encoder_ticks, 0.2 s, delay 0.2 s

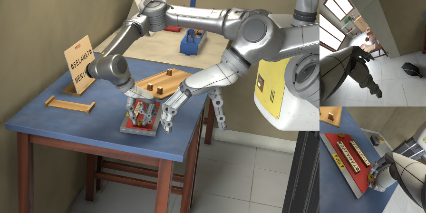R joints 75 54 -92 92 -68 94 39, 469 -221 42, 0 0 -100, -98 -17 1, 16, tips 16 34 133, 25 67 135, 7 64 134, -11 47 60. L joints 34 134 -27 144 95 -40 52, 446 400 332, 0 0 -100, -100 0 0, 104, tips 9 10 133, 25 -112 135, 6 -113 135, -11 -113 131. Torso joints 676. Base. Camera 723 1406 815, -18 -90 -40, -98 15 9
2906,2660,1001,3093,1280,3119,2491,16,16,34,133,25,67,135,7,64,134,-11,47,60,2431,3573,1745,3681,3128,1591,2644,104,9,10,133,25,-112,135,6,-113,135,-11,-113,131,676,0,0,2048

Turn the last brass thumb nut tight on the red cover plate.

2815,2792,1051,3138,1418,2865,2863,1,15,49,129,24,60,133,6,60,133,-11,47,60,2432,3574,1744,3682,3127,1592,2645,104,9,10,133,25,-112,135,6,-113,135,-11,-113,131,677,0,0,2048
